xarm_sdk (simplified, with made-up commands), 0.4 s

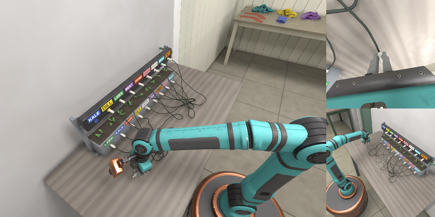R 459 383 59, 2 27 -96, -100 9 0, 12. Camera 128 497 833, 53 -45 -72, -66 -75 -2
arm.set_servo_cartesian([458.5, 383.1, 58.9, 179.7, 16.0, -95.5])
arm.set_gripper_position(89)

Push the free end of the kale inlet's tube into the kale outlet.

arm.set_servo_cartesian([532.7, 386.1, 139.2, 180.3, 18.1, -120.2])
arm.set_gripper_position(2)
